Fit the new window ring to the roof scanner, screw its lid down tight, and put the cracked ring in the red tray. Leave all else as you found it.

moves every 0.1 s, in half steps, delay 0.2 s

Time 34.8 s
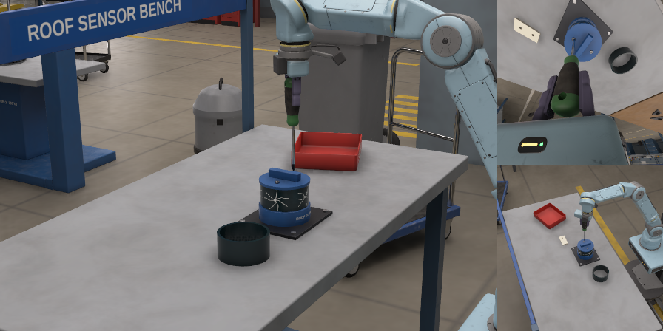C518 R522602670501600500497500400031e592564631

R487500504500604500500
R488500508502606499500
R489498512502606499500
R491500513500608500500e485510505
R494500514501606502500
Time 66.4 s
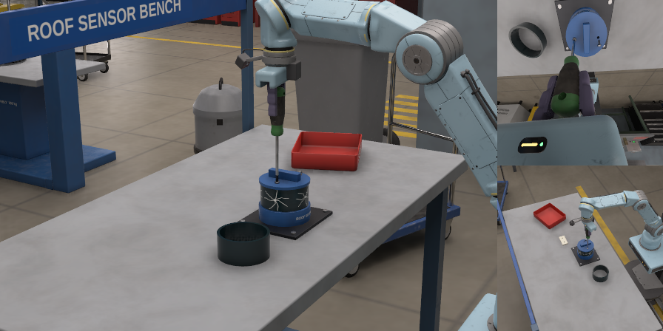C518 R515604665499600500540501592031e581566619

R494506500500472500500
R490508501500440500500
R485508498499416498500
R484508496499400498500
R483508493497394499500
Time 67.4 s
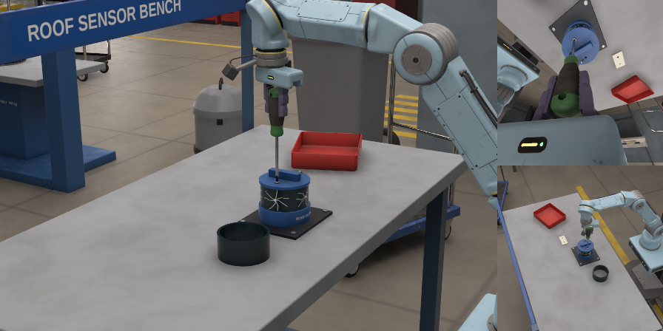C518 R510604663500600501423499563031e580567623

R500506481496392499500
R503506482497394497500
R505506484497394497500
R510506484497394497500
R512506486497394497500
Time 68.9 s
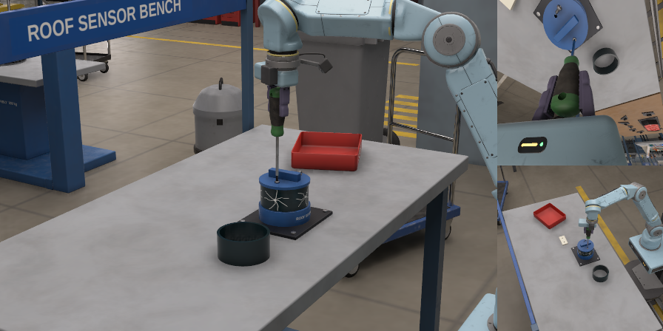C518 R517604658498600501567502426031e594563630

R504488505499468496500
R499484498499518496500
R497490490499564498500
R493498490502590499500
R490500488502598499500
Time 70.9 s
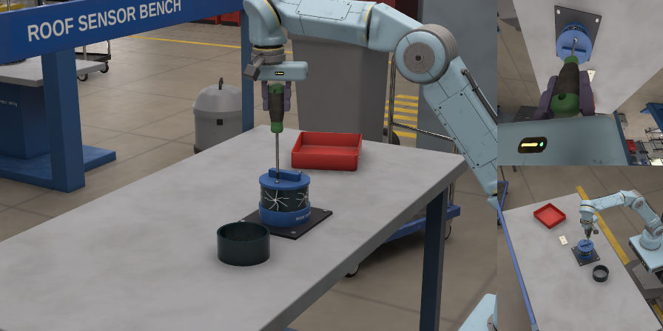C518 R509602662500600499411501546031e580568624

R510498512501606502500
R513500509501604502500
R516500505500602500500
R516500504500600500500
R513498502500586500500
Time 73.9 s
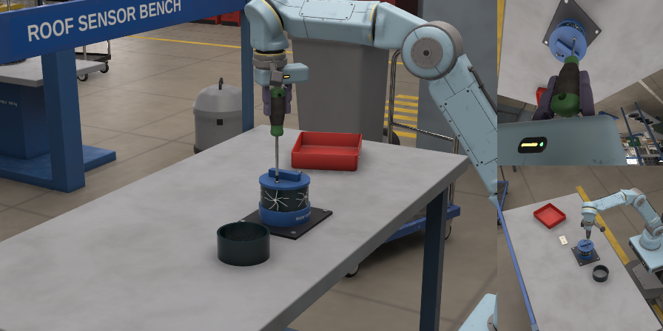C518 R510604659499600501414500449031e585565625

R515508493496392495500
R516508497496394495500
R516508499497396497500
R517508501497398497500
R514508506498398494500
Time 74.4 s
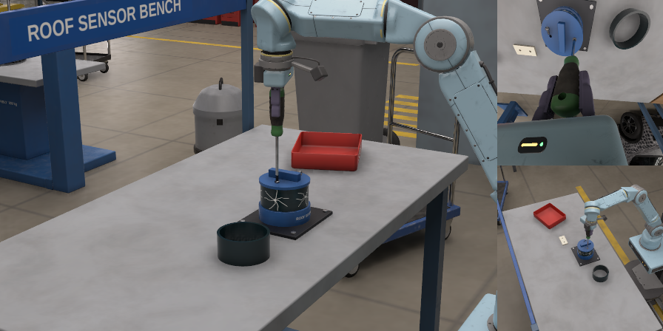C518 R514604657498600501497501400031e590563627

R513508509498398494500
R512508511499400496500e510504524
R510508512499402496500
R507502510499426496500
R504490505499466496500
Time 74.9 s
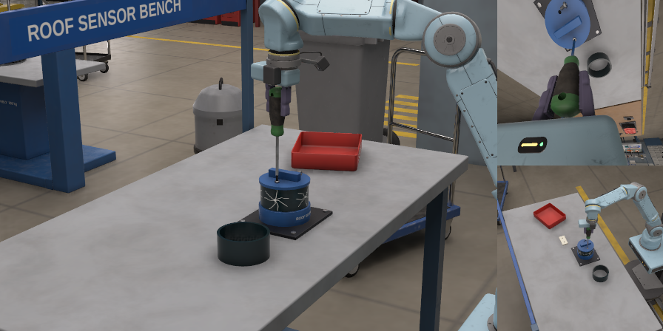C518 R517604659498600501579502439031e594563631

R499486498499518498500
R496492493499564498500
R493498490500590500500
R490500488500598500500
R490500488500600500500
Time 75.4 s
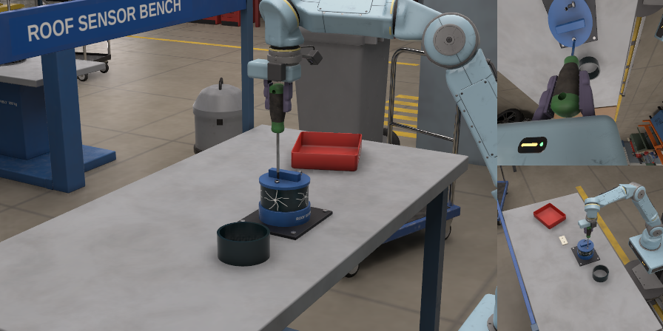C518 R517602659500600500574500433031e592563630

R487500493502600499500
R487498498502602499500
R485500498500602500500
R484502501500604500500
R485500505500606500500
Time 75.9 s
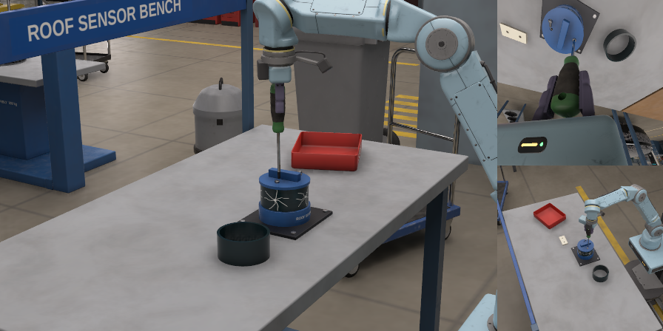C518 R513602657500600500477500403031e588564626

R488500508500606500500
R490500509502606499500
R491500511502606499500e486508502
R491498513501606502500e487508504
R497500518501606502500
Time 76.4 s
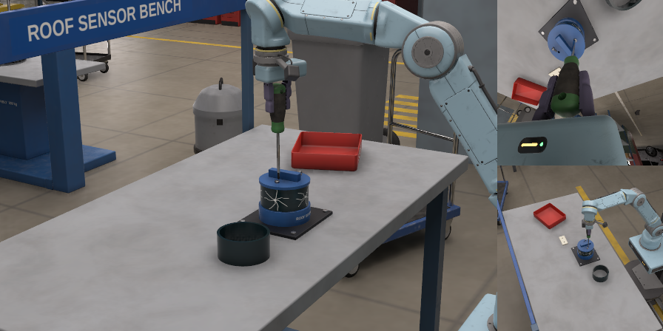C518 R510602658501600500409501458031e582567625

R498500515500604500500
R502500514500606500500
R507500515500606500500
R510498512500606500500
R510500512500606500500
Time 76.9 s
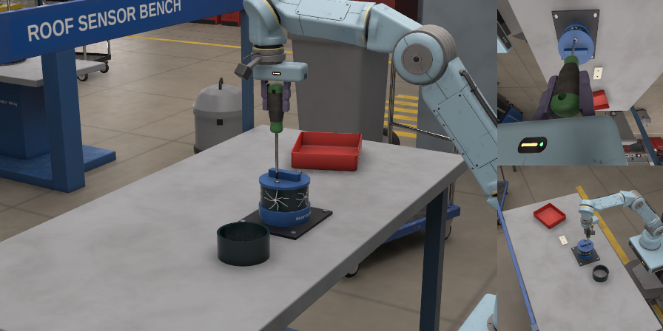C518 R510602662500600500416500554031e579568624

R511500509502604499500
R514498506502602499500
R516500504501600502500
R513500502501586502500
R510500499500568500500
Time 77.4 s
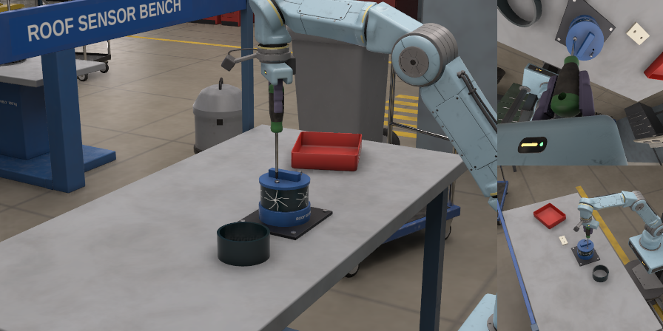C518 R513602665500600500500500600031e580567620

R506502498500538500500
R502506499
R500512500
R500516500500500500500
hold
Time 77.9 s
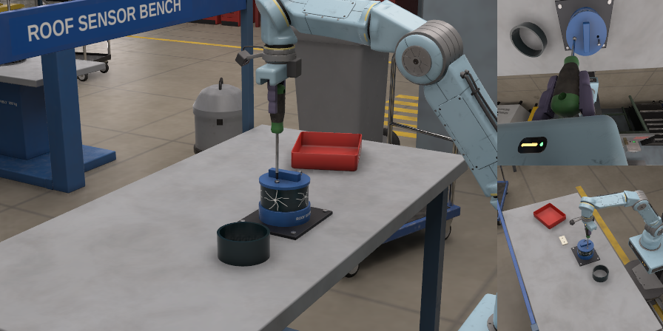C518 R515604665500600500540500592031e580566618

hold
R498508501499494498500
R494508500499470498500
R490508501499442498500
R485510498499416498500
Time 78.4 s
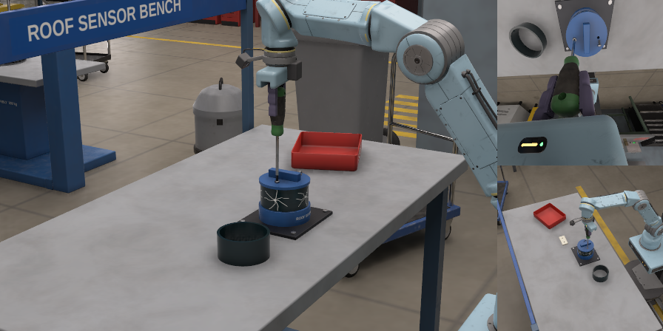C518 R515604665499600500536500593031e580566619

R484510496497400499500
R484510495497394499500
R486510490497394499500
R488510487497392499500
R490510486497392499500
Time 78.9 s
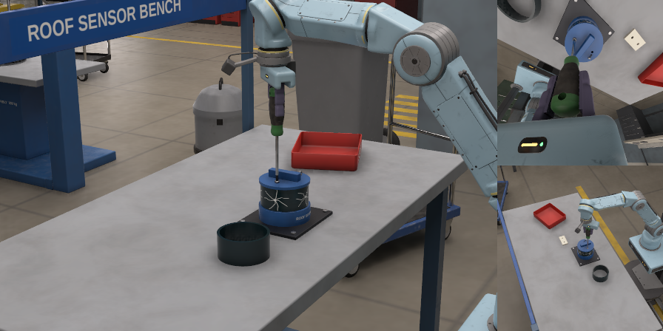C518 R511604664500600501445499583031e580567622

R493510483496394499500e507500517
R497510482495394497500e511498515
R499510484495392497500
R503510482495392497500
R505510484495392497500
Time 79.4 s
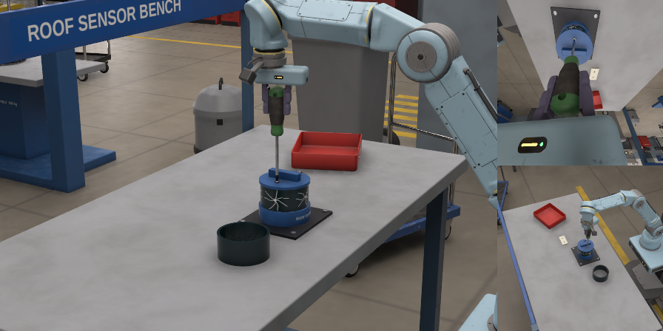C518 R509604661500600502400499508031e582567625

R510510484497392497500
R512510486497392497500
R514508490496394495500
R515508493496394495500
R516508497496392495500
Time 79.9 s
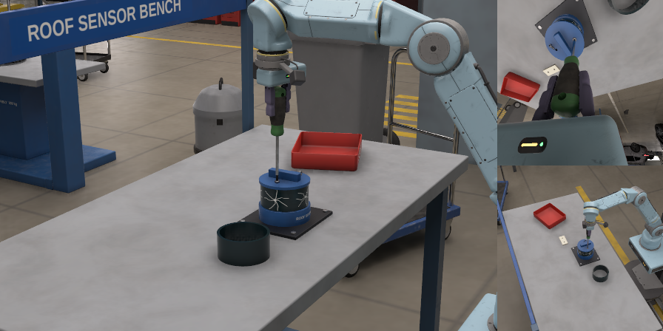C518 R512604657499600502440501420031e587564626

R516508499496396495500
R516508504496396495500
R516508505497398497500
R513508509497398497500
R512508511498400494500e510506524
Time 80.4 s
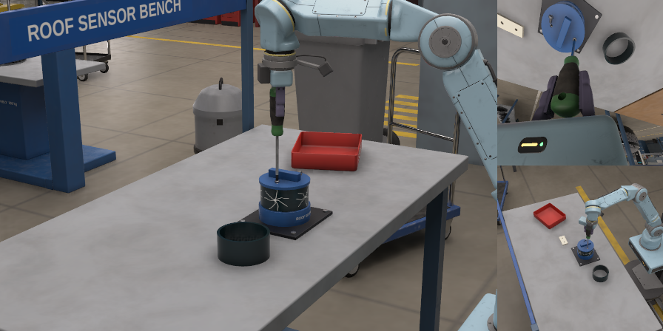C518 R515604657498600501534502406031e592563628

R508508512499402496500
R507502510497426497500
R504492505499466496500
R499486498499516496500
R497490490499564498500
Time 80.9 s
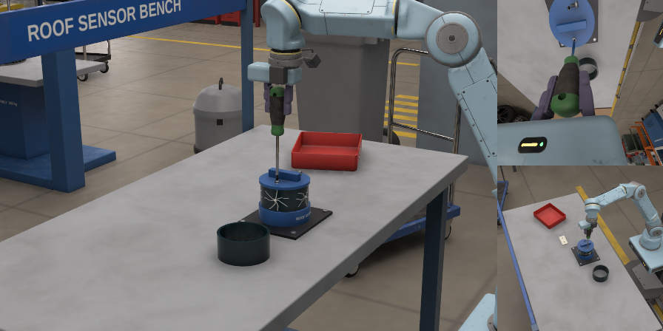C518 R517604660499600500591501459031e594563632

R492498488500590500500
R492500488503598501500
R489500493503600501500
R487500493500602500500
R486500496500602500500
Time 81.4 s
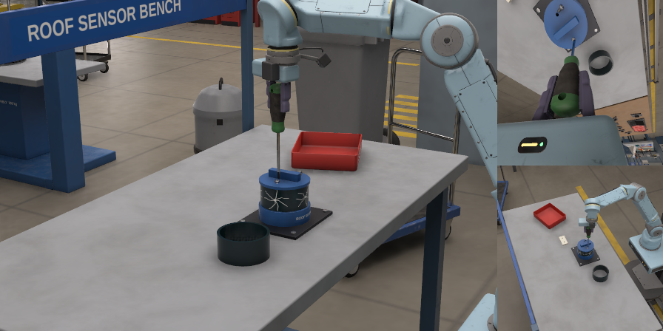C518 R516602657500600501544501410031e591563628

R485500498500600500500
R484500501500602500500
R485500505500606500500
R487500506500606500500
R488500510502606499500
